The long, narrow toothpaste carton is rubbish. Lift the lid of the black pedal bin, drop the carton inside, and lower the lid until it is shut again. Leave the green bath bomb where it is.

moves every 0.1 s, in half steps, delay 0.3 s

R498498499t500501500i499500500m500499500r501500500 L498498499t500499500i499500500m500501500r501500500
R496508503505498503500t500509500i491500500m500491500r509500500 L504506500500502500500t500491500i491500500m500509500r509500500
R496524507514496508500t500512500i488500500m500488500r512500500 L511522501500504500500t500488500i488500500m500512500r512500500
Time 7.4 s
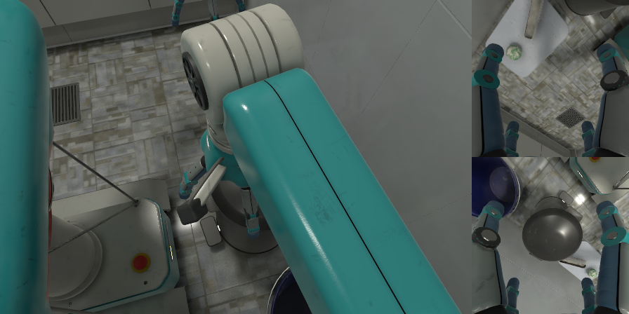C564 R503594292500600500474500596126t500427623i572500623m500572623r428500623e527552224 L489611391500600500526500403126t500573623i573500623m500427623r427500623e428565430

R493548512526492512500t500511500i489500500m500489500r511500500 L521544503500508500500t500489500i489500500m500511500r511500500
R486570517537488516500t500508499i490500499m500490499r510500499 L531562506500512500500t500492500i489500500m500511500r511500500
R483584518546488516500t500506500i489500500m500489500r511500500 L537574507500514500500t500494500i496500500m500504500r504500500
R480588519550488513500t500505500i489500500m500489500r511500500 L540582506501514498500t500495500i496500500m500504500r504500500
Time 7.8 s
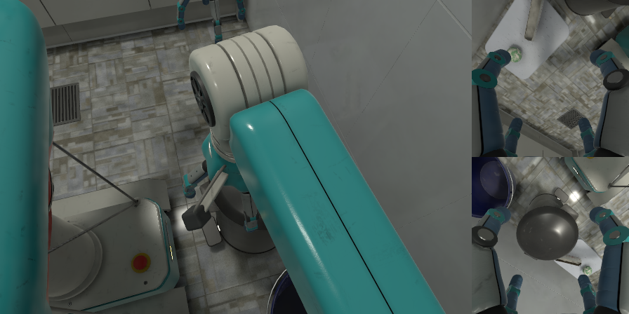C564 R502600294495599511471488595109t500439623i561500624m500561624r439500624e528558220 L492617392500600500522500402109t500561623i561500623m500439624r439500623e430569430

R477588517552492508500t500505500i488500500m500488500r512500500 L543584505501514498500t500500501i495500500m500505500r505500500
R474588513554496505500t500507500i489500500m500489500r511500500 L540584506500514500500t500490501i476500499m500524499r524500499
R473588508556500499500t500508500i489500500m500489500r511500500 L540584506498516499500t500499500i498500500m500502500r502500500
R471588503554506493500t500509500i488500500m500488500r512500500 L538586505499516497500t500492499i490500499m500510499r510500499
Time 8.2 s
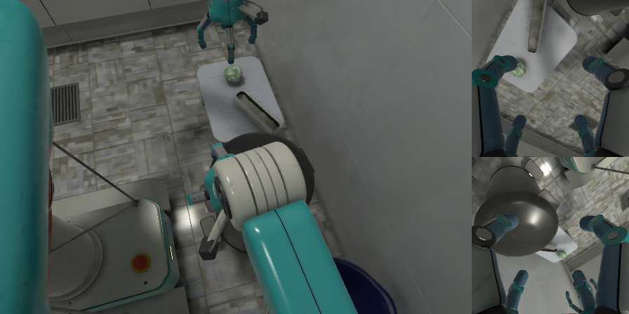C564 R498620299483588545466452581089t500446623i549500623m500549623r451500623e524581205 L501635393500600500512500401097t500555624i555500623m500445624r445500623e436580427

R470586497550510484500t500508500i488500500m500488500r512500500 L537586504501514498500t500503499i510500500m500490500r490500500
R465586492546514478500t500509500i488500500m500488500r512500500 L534586505501512498500
R461582488543518471500t500512500i494500500m500494500r506500500 L531586506501510498500m500491500r491500500e527538471
R460578481535520465500t500512500i495500500m500495500r505500500 L525586505500508500500
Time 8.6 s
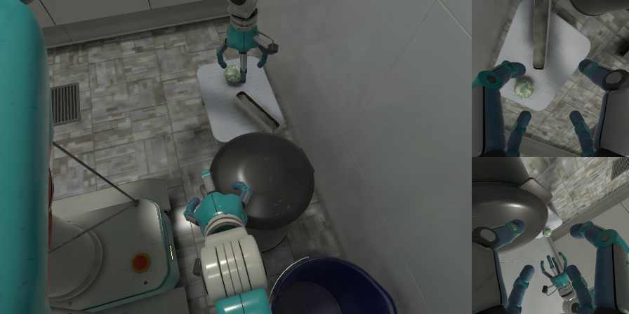C564 R492639300489564576465426557066t500456623i535500624m500535624r465500624e509605188 L510655394500600500500500400081t500549624i545500623m500455623r455500623e443592421

R456574476526522462500t500509500i498500500m500498500r502500500 L519584503500506500500
R455568473518522459500t500507497i485500495m500485495r515500495 L511582501501504498500
R459558475509520462500t500503500i499500500m500499500r501500500 L506568501
R468542480503514470500t500509498i489500496m500489496r511500496 L502550501
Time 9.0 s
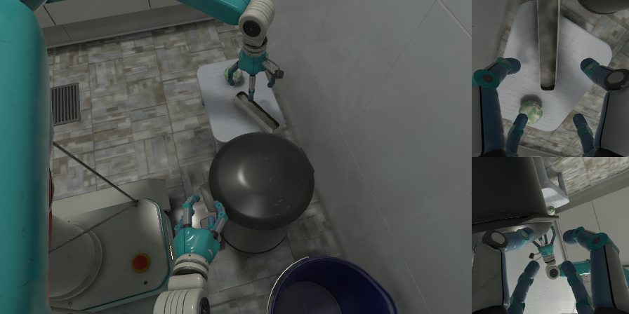C564 R484656297513540591452422541046t500469623i528500624m500528624r472500624e474628176 L515675395499600500493500400093t500553624i553500624m500447624r447500623e448601414

R480524487501508482500t500516494i481500491m500481491r519500491 L500528500
Rt500500501i505500501m500505501r495500501
L498498499
hold
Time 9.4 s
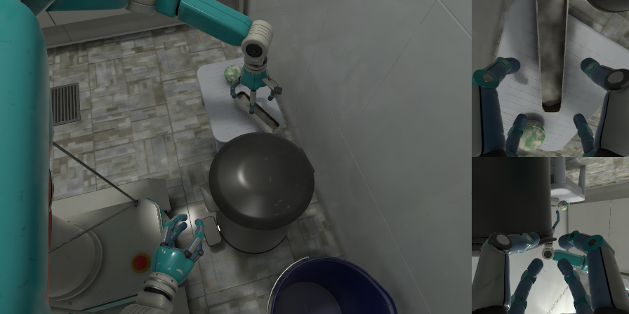C564 R478666292531531590440433544023t500479621i516500619m500516619r484500619e445634175 L516687395500600500492500400094t500553624i553500624m500446623r446500623e450607409

Rt500496501
hold
hold
R499496502 L500494500
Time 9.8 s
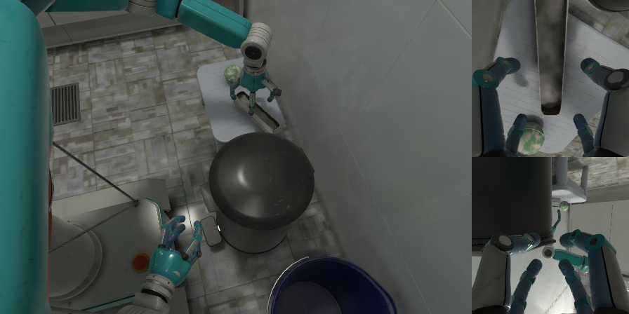C564 R478666292531531590441433544038t500474623i526500623m500526623r474500623e444634175 L516687395500600500492500400094t500553624i553500624m500446623r446500623e450607409

hold
R498496499 L500494500
hold
hold
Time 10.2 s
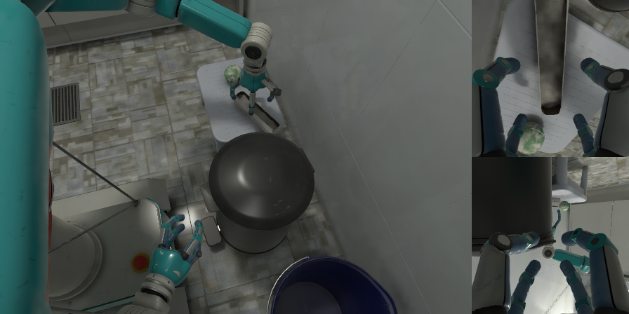C564 R478666293531531590441433544040t500473623i527500623m500527623r473500623e444634176 L516687395500600500492500400094t500553624i553500624m500446623r446500623e450607410

R515496506t500504500i497500500m500497500r503500500 L507510492
R531496515501502498500i496500500m500496500r504500500 L511524483498500499500
R541496525t500504500 L515536476
R542494532t500503499i495500499m500495499r505500499 L516540475t500494500i497500500m500503500r503500500
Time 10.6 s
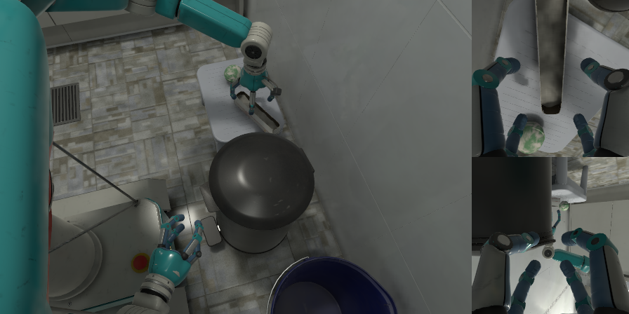C564 R479665293531531590440433544039t500474623i526500623m500526623r474500623e445634176 L517688394500600500492500400094t500553624i553500624m500446623r446500623e450607409

R532496533t500501500i498500500m500498500r502500500 L514538478t500486500i489500500m500511500r511500500
R516496529t500504498i495500498m500495498r505500498 L508528489m500511500r511500500
R507496520t500502501i499500501m500499501r501500501 L503516495t500493500i489500500m500511500r511500500
R503496511t500509501i491500501m500491501r509500501 Lt500497500i488500500m500512500r512500500
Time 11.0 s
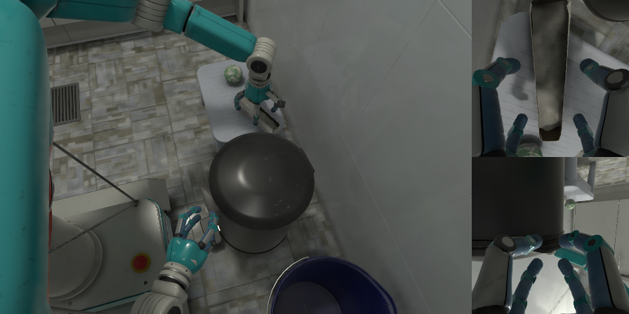C564 R488665299532530590441433544030t500478623i521500622m500522622r478500622e453637182 L520696389500600500492500400085t500547624i550500624m500449623r449500623e455612401

R502498505t500502499i497500499m500497499r503500499 L500500500t500490500i488500500m500512500r512500500
R502498505t500502500i498500500m500498500r502500500 L500500500t500488500i488500500m500512500r512500500
R502498505t500501500i498500500m500498500r502500500 Lt500498499i496500499m500504499r504500499
R502496505499500502500t500506498i492500497m500492497r508500497 L500500500t500494497i489500496m500511496r511500496
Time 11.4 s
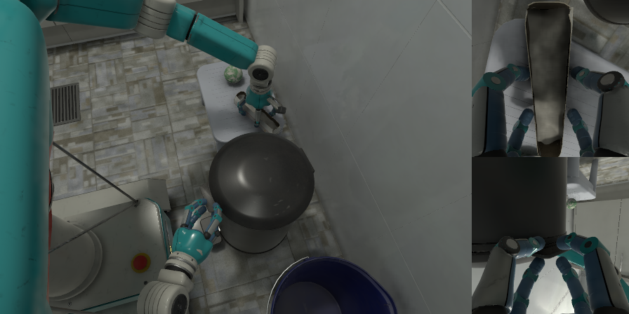C564 R489665302532530590441433544018t500484623i516500623m500516623r484500623e455638185 L521699389500600500492500400062t500538624i537500624m500463624r462500624e456613399

R503480504499502506500t500511495i485500493m500485493r514500493 L500502500t500489496i482500494m500518494r518500494
R504460502499502513500t500512494i484500491m500483491r516500491 Lt500488496i482500494
R510436503499500522500t500507497i488500494m500490495r510500495 L500486500t500489497
R515420506498500529500t500507496i488500493 L500472500
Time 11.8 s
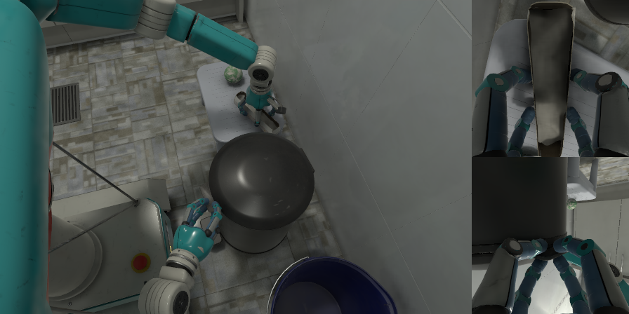C564 R489664304532532589442432545010t500488621i512500621m500511621r489500621e456638185 L521699389500600500492500400058t500536623i535500623m500465623r464500623e456613399

R523410508497502530500t500509495i486500492m500489494r511500494 L500460500e497478521
R531408510495504534500 L498454499
R540410515497506535500 L499446502
R546412516497506535500t500508496 L500444500
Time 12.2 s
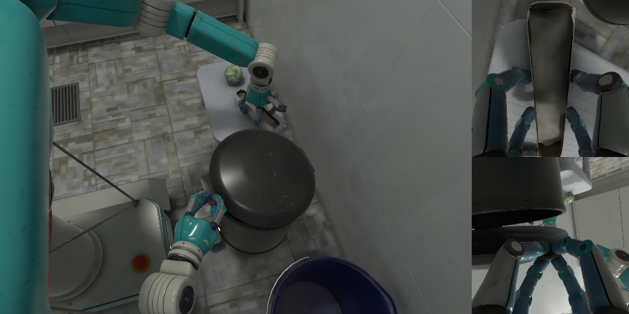C564 R492648305525538589457422546008t500489621i512500621m500510620r490500620e470635185 L521695389500600500492500400058t500536623i535500623m500465623r464500623e455611402

R554416518495506534500 L501442498
R559422521495506534500 L500442500
R564428524494508536500 L499442502
R571432525492508535500 L500442500
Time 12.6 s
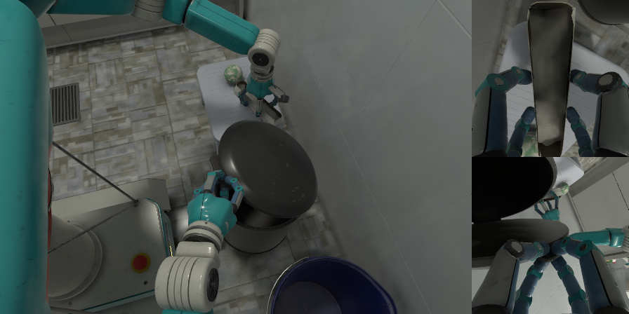C564 R500629308517546587481415549006t500490621i511500621m500509620r490500620e489629193 L521684389501600500492500400058t500536623i534500623m500465623r464500623e454606407

R577440526493510533500 L500450500499502502500
R580446528493510533500 L500462500
R585454528491510534500 L500478500500500500500
R588460530491512534500
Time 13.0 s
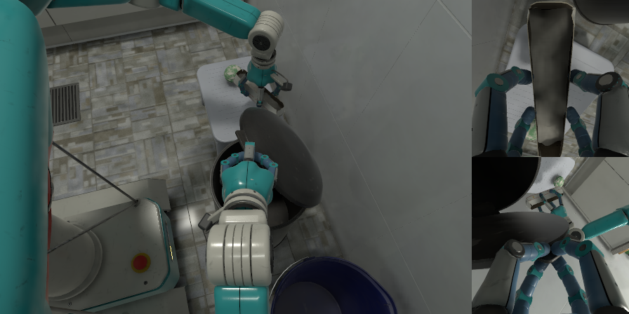C564 R513614313508553584505415553006t500490621i510500620m500509620r491500620e505618204 L521672389500600500491500400058t500536623i534500623m500465623r464500623e453601411

R588470530491512534500
R587478529490512531500
R576488523491510525500t500505497m501489493
R563494518493510521500
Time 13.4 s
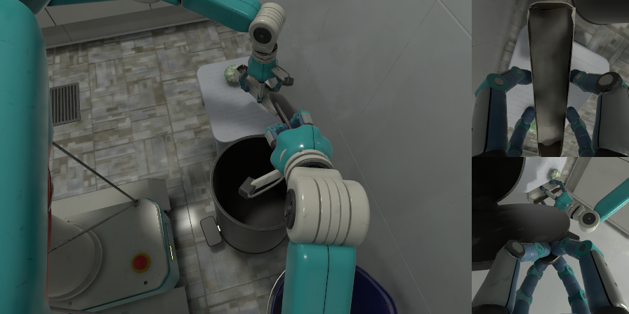C564 R530604320499559581530423557005t500491620i510500620m500510621r491500620e515607215 L521670389500600500492500400058t500536623i534500623m500465623r464500623e453600411

R548500513493508517500
R536502506494506511500
R522506501497504505500m501488493
R511506497
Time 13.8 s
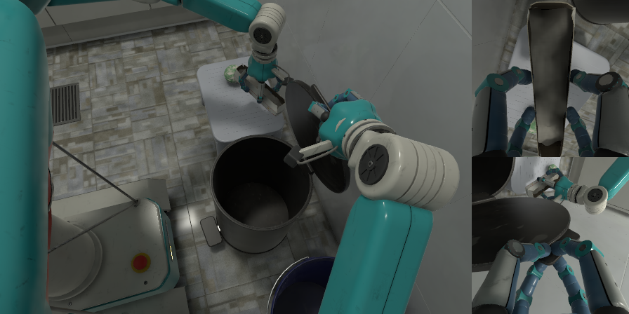C564 R543601325493562578544432559005t500491620i511500620m500510621r490500620e519600225 L521670389500600499492499400058t500536623i534500623m500465623r464500623e453600411

hold
Rt500504498m501488492
L498494499
L489482492
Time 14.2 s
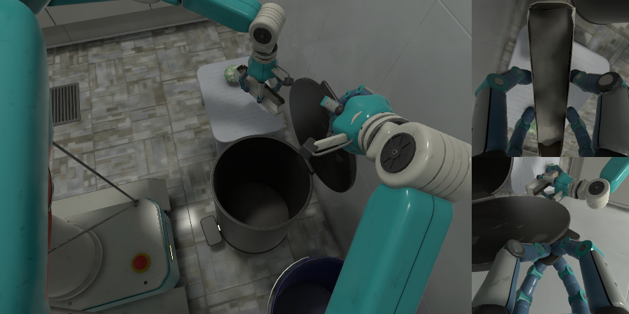C564 R545601326492563577546434559005t500491620i510500620m500510621r490500620e520598226 L521670389500600499492499400058t500536623i534500623m500465623r464500623e453600411

L477466480501500498500
Ri488501493m501487492 L464448469499500497500
L455434457499500497500e476474528
L454430443500500496500e483474523
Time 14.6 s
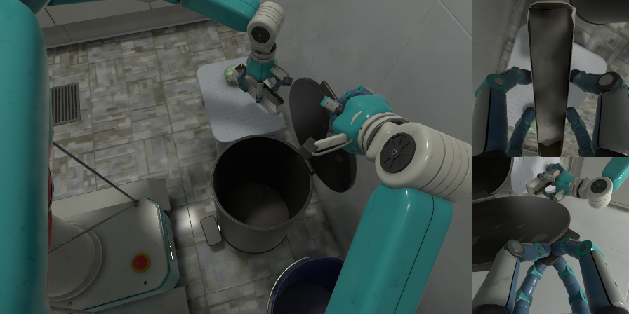C564 R545601326492563577546434559005t500491620i511500620m500510621r490500620e520598226 L518666387501600500492500400058t500536623i534500623m500465623r464500623e451599413

L457438429500500496500e495486509
Ri488501493m501487492r511501493 L466450416497500496500e513500493
Ri488501493m501487492r511501493 L478462406497500496500
Ri488501493m501487492r511501493 L489476398499500497500
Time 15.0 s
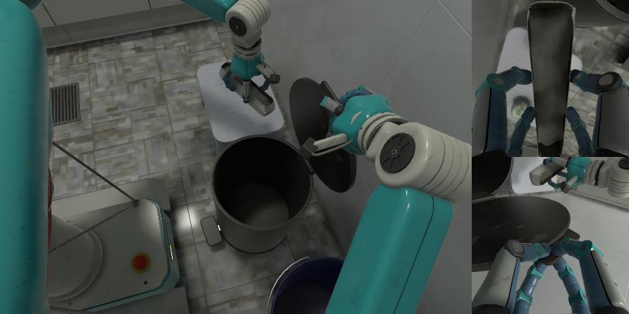C564 R545601326492563577546434559005t500491620i511500620m500510621r490500620e520598226 L508653374504600499492500400058t500536623i534500623m500465623r464500623e447595418

Ri488501493m501487492r511501493 L498486396500500496500
Ri488501493m501487492r511501493 L503494394498500495500i483499495m499516495r517499495
Ri488502494m501487492r511502494 L509498396498500495500i483499495m499516495r517499495
Rt500503499i488502494m501487492r511502494 L520504401i483499495m499516495r517499495
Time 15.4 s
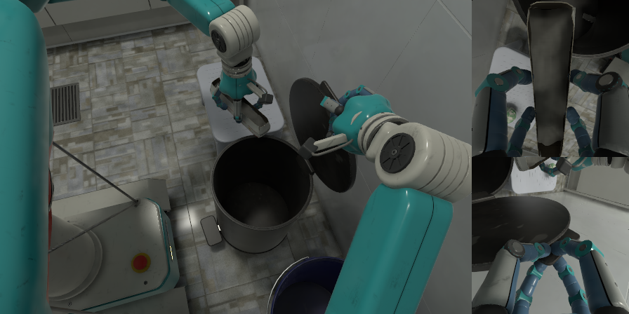C564 R545601326492563577546434559005t500491620i511500620m500510621r490500620e520598226 L506647353508600498492499400058t500536623i534500623m500465623r464500623e456599410

Ri488502494m501487492r511502494 L532510404497500496500i483499495m499516495r517499495e553516424
Ri488502493m501487492r511502493 L544526419498500495500i483499495m499516495r517499495e544512428
Ri488502493m502487492r511502493 L550540438i483499495m499516495r517499495e531514435
Ri488502493m502487492r511502493 L538560459i483499495m499516495r517499495e513522452
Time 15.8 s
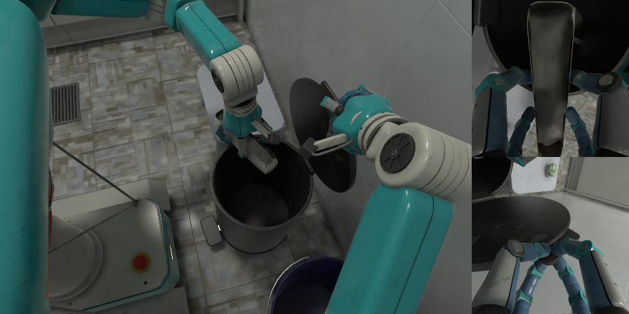C564 R545601326492563577546434559006t500491620i511500621m500510621r490500621e520598226 L510649330511599497492498400057t500536623i534500623m500465623r465500623e468605394

Ri488502493m502487492r511502493 L521576482i483499495m498516495r517499495e495530472
Ri488502493m502487492r511502493 L507584495i483499495m498516495r517499495e484534484
Ri488502493m502487492r511502493 L500578500499500497500i483499495m498516495r517499495e482530488
Ri488502493m502487492r511502493 L499562502i483499495m498516495r517499495e484522491
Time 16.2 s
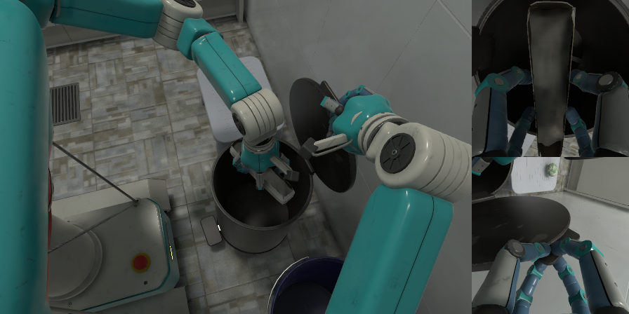C564 R545601326492563577546434559006t500491620i511500621m500510621r490500621e520598226 L519662321513599497492498400057t500536623i534500623m500465623r465500623e471609383

Ri488502493m502487491r511502493 L497544501i483499495m498516495r517499495
Ri488502493m502487491r511502493 L500520500i483499495m498516495r517499495
Ri488502493m502487492r511502493 L500504500i483499495m498516495r517499495
Ri488502493m502487492r511502493 L500496500i483499495m498516495r517499495
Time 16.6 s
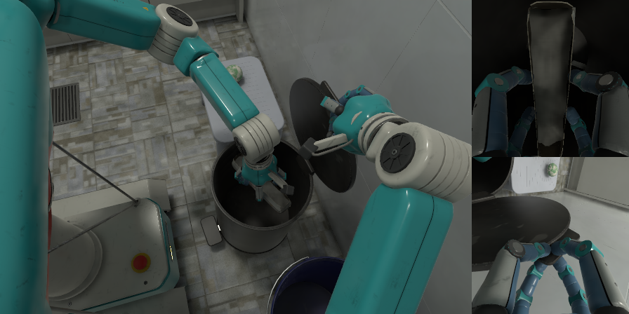C564 R545601326492563577546434559006t500491620i511500621m500510620r490500621e520598226 L518678321513599497491498400057t500536623i534500623m500465623r465500623e468614380

Ri488502493m502487492r511502493 Li483499495m498516495r517499495
Ri488502493m502486492r512502493 Lt500492498i487499497m499512497r513499497
Ri488503493m502486491r512503493 Lt500497499i496500499m500504499r505500499
Ri488503493m502486491r512503493 Lt500501500i501500500m500499500r499500500
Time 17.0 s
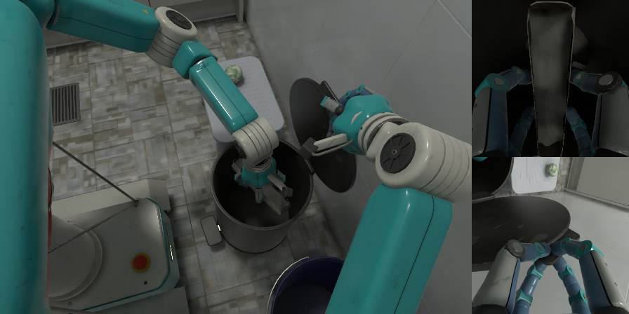C564 R545601326492563577546434559006t500491620i511500621m500510620r490500621e520598226 L519678321514599497491498400057t500536623i534500623m500465623r465500623e468615380

Ri488503493m502486491r511503493 L500494500t500502500i502500500m500498500r498500500
Ri488503493m502486491r512503493 Lt500503500i503500500m500497500r497500500
Ri488503493m502486491r512503493 Lt500504500i504500500m500496500r496500500
Ri488503493m502486491r512503493 Lt500510500i511500500m500490500r491500500
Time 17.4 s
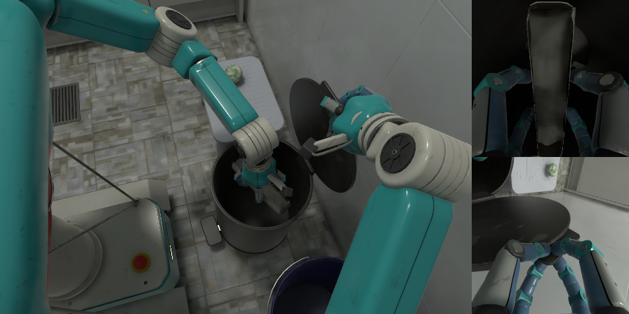C564 R545601326492563577546434559006t500491620i511500621m500510621r490500621e520598226 L519678321514599497491498400061t500538623i537500623m500463623r463500623e468615380

Rt500503499i488503493m502486491r512503493 Lt500507500i509500500m500492500
Ri488503493m502486491r512503493 Li506500500
Ri488503493m502486491r512503493 Lr498500500
Ri488503493m502486491r512503493 L497492501
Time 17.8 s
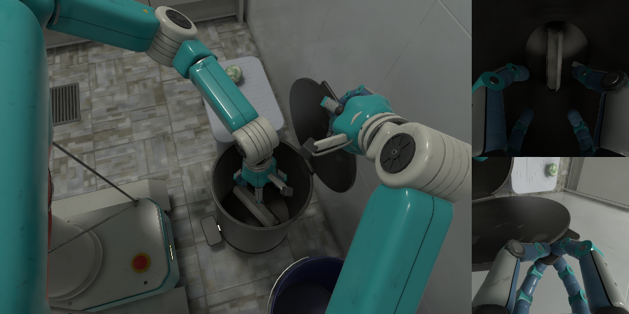C564 R545601326492563577546434559006t500491620i511500621m500510621r490500621e520598226 L519677321514599497491498400077t500546623i545500623m500456623r455500623e468615380

Ri488503493m502486491r512503493 L496476503
Ri488503493m502486491r512503493 L495454504
Rt500502499i488503493m502486491r512503493 L492430507
Ri488503493m502486490r512503492 L485416515
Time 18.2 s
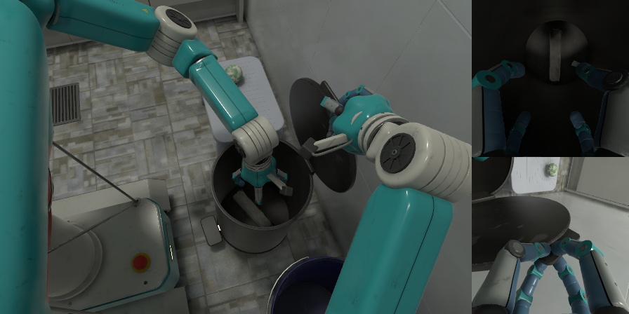C564 R545601326492563577546434559006t500491620i511500621m500510621r490500621e520598226 L518675321514599497491498400080t500547623i546500623m500454623r454500623e468614381

Ri488503493m502485490r512503492 L480414528e505466541
Ri488503493m502486490r511503492 L476420544e496464553
Ri488503493m502486491r511503493 L471438562e477470563
Ri488503493m502486491r511503493 L465456577
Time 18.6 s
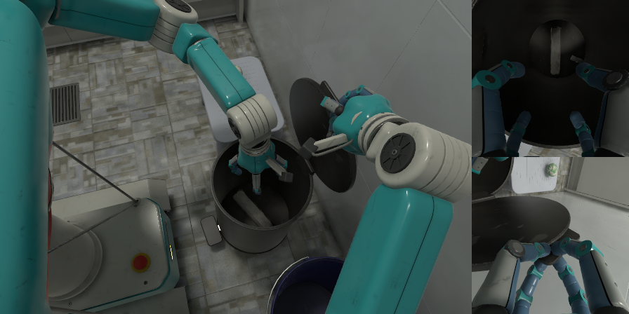C564 R545601326492563577546434559006t500491620i511500621m500510620r491500621e520598226 L515659325514599497492498400080t500547623i546500623m500454623r453500623e469608388

Ri488503493m502486490r511503493 L461472584
Ri488503493m502485490r511503493 L462480586
Ri488503493m502485490r511503493 L461482588
R498508495498502499500i488503493m502485490r511503493 L461484588e433462568
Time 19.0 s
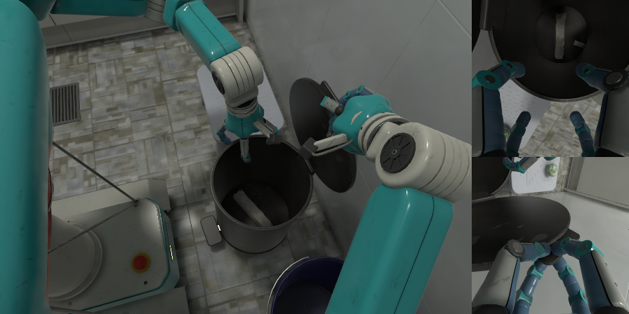C564 R545601326492563577546434559006t500491620i511500620m500510620r490500620e520598226 L508648341514599497492498400080t500547623i546500623m500454623r453500623e461603403

R483508489501500494500i488503493m502485490r511503493 L461484588
R462512482503498486500i488503493m502485490r511503493 L462484586
R442518473505496478500i488503493m502485490r511503493 L464484583500502500500
R427526467508494473500i488503493m502485490r511503493 L470486572
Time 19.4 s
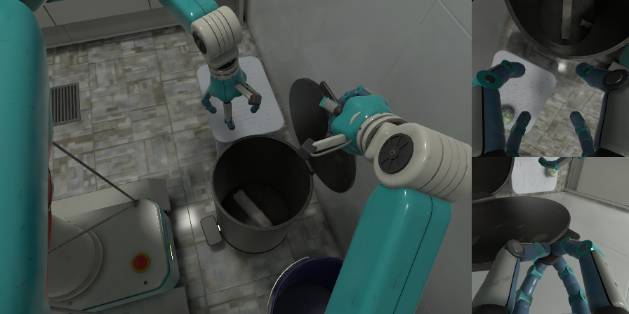C564 R543601325493563578544432559006t500491620i511500620m500510620r490500620e519599225 L499645360514599496492498400080t500547623i546500623m500454623r453500623e446595418

R421534466510492469500i486503492m502486490r511503493 L478488549
R419540465508492468500i486503492m502486490r511503493 L487492532
R421548466507492467500i487503492m502486491r511503493 L494496515
R424554468507492467500i487503492m502486491r511503493e446556450
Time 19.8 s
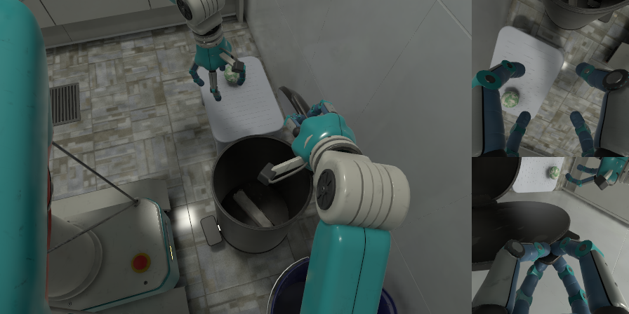C564 R528605319501558581526421556005t500491620i510500620m500509620r491500620e514609213 L493643376514599496491497400080t500547623i546500623m500454623r453500623e432586427

R430560471505492466500i487503492m502486491r510503494e440556451
R433564472505492466500i487503492m502486491r510503494
R437570473505492466500i487503492m502486491r510503494
R441574475505494466500i487503493m502487492r510503494
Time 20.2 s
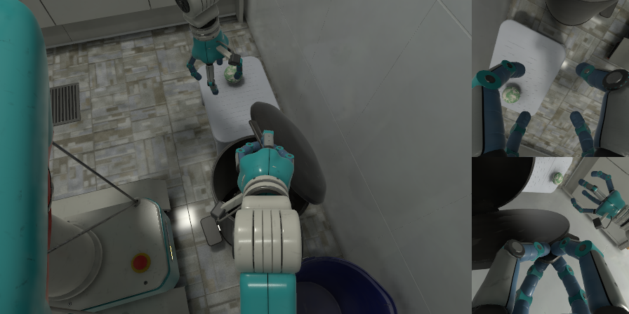C564 R511616312510552585502415552006t500490621i510500620m500509620r491500620e503620202 L492643378513599496491497400080t500547623i546500623m500454623r453500623e430585428

R448578478503494465500i488503493m502487492r510503494
R452584480503494465500t501504498i487503493m503487492r510503494
R458588481503496465500t501504498i487503492m503488492r510503494
R465588485503496465500t501504498i487503492m503488493r510503494
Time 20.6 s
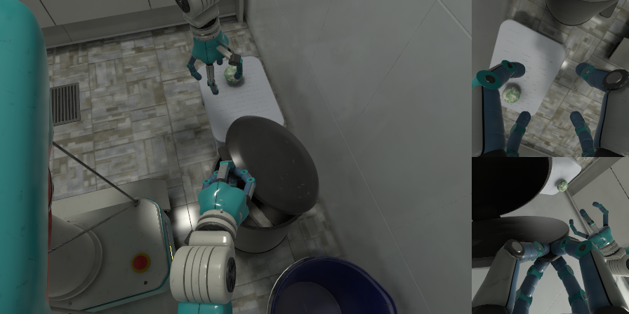C564 R499631307518546587477416549007t500489621i511500621m500509620r491500620e487630192 L492643378513599496491497400080t500547623i546500623m500454623r453500623e430585428

R472588489503496465500t501505498i486503492m503488493r510503495
R478582490501498469500i486503492m503488493r510503495
R483570493500498475500t501505497i486503491m503488492r510503494
R489554496500498479500t501506497i486503491m503488493r510503494
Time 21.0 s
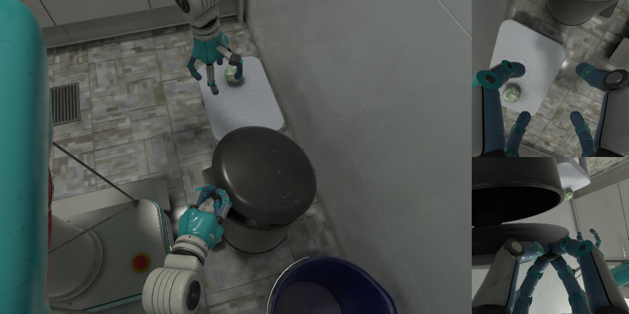C564 R491651305527537589454423545007t500489622i512500621m500509620r491500620e468635185 L492643378513599496491497400080t500547623i546500623m500454623r453500623e430585427

R490540497500498484500t501506497i485503491m503488493r510503495
R493526496500500491500t500504498i491502495m502493496r506502497
R492510493499500497500t500501499i498500499m500499499r501500499
R491504491t500499500i501500500m500501500r499500500
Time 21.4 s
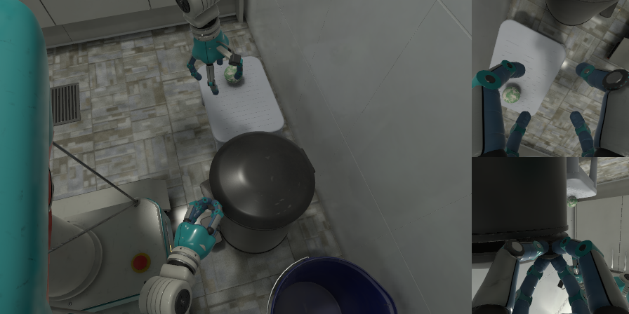C564 R490663304532531589442432544008t500488622i512500622m500509620r490500620e457638186 L492643378513599496491497400080t500547623i546500623m500454623r453500623e430585427

Rt500497500i503500500m500502500r498500500
R495502493t500499500i501500500m500499499r501500499
R498500492t500498500i502500500m500500499r500500499
R495500488t500493500i507500500m500506500r494500500
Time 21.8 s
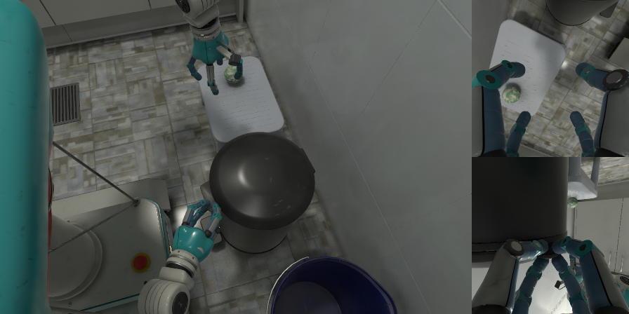C564 R489665303533530590440433544012t500487622i513500622m500512621r488500621e454638185 L492643378513599496491497400080t500547623i546500623m500454623r453500623e430585427

R492498477t500491501i510500501m500512502r488500501
R488492464i507500501m500510502
R482480449t500488500i513500501m500515502r485500501
R476472439t500482500i519500500m500519501r481500501
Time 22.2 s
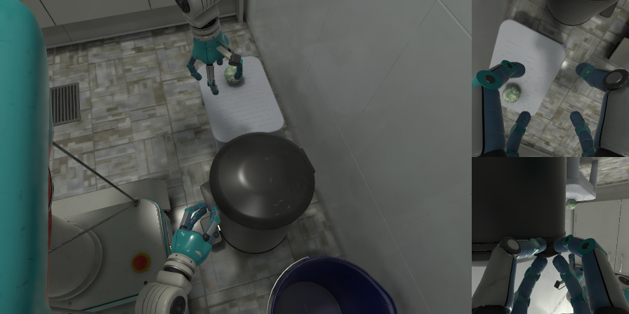C564 R488665300533531589441433545024t500480623i518500622m500517621r482500621e453637182 L492643378513599496491497400080t500547623i546500623m500454623r453500623e430585427

R476464439t500483500i518500500m500517501r483500501
R481464446m500512500
R485472460i506500500
R490482476
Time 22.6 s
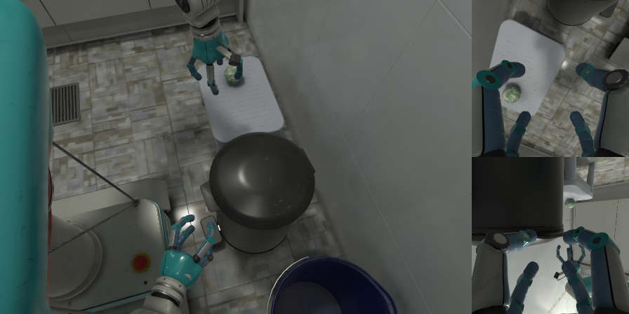C564 R483660287533531589441433545059t500463623i535500623m500536623r464500623e448630170 L492643378513599496491497400080t500547623i546500623m500454623r453500623e430585427

R496490491
R499494497i501500500
hold
hold
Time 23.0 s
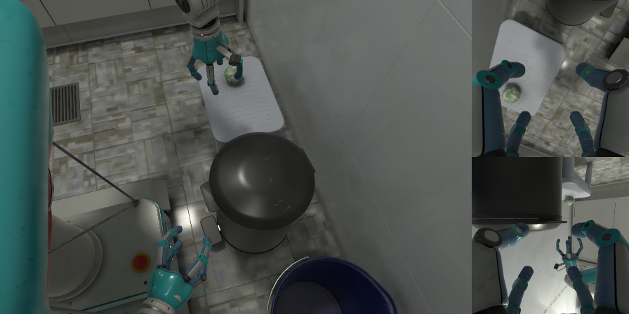C564 R481656281533531589441433545069t500459623i541500623m500541623r459500623e446626164 L492643378513599496491497400080t500547623i546500623m500454623r453500623e430585427

hold
hold
hold
hold
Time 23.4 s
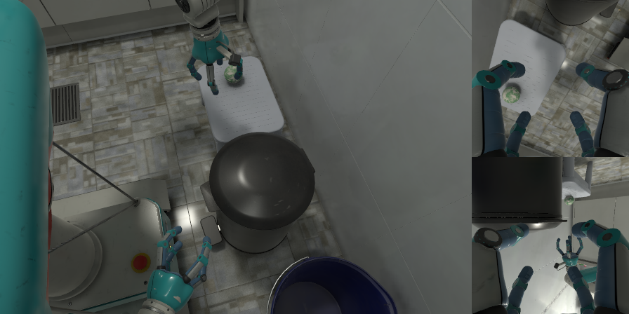C564 R481656281533531589441433545070t500459623i541500623m500542623r458500623e446626164 L492643378513599496491497400080t500547623i546500623m500454623r453500623e430585427

hold
hold
hold
hold
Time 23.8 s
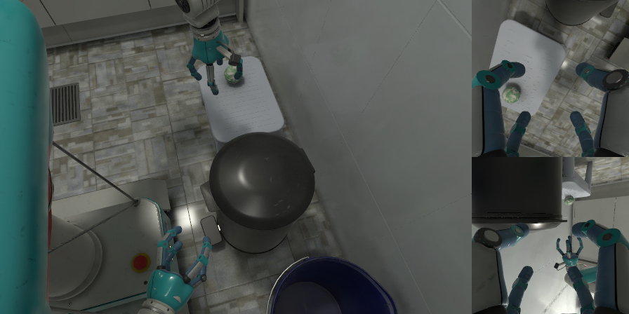C564 R481656281533531589441433545070t500459623i541500623m500542623r458500623e446626164 L492643378513599496491497400080t500547623i546500623m500454623r453500623e430585427

done
